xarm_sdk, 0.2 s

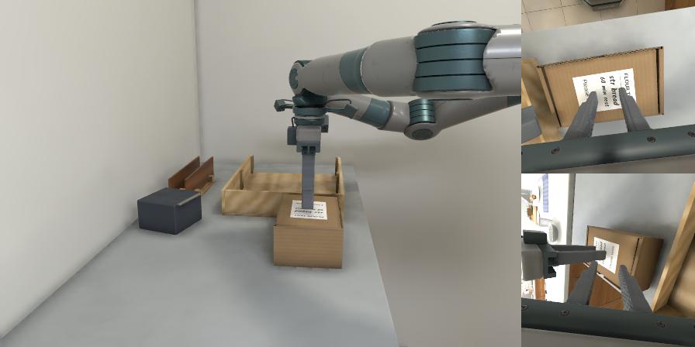R 709 -158 154, -2 79 -61, 1 -61 -79, 40. L 708 -43 108, 0 0 -100, -1 100 0, 40. Base. Camera 680 896 415, 13 -96 -26, -99 -14 -1
right.set_servo_cartesian([709.1, -157.7, 153.9, -127.8, 0.0, 1.2])
right.set_gripper_position(264)
left.set_servo_cartesian([707.8, -43.2, 108.0, 179.9, 0.0, -179.2])
left.set_gripper_position(267)
base.move(0.0, 0.0, 0.0)

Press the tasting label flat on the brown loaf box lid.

right.set_servo_cartesian([707.8, -162.0, 158.2, -127.9, 0.0, 1.3])
left.set_servo_cartesian([706.3, -45.8, 120.9, 179.8, -0.1, -179.3])
left.set_gripper_position(440)
base.move(0.1, 0.0, 0.0)
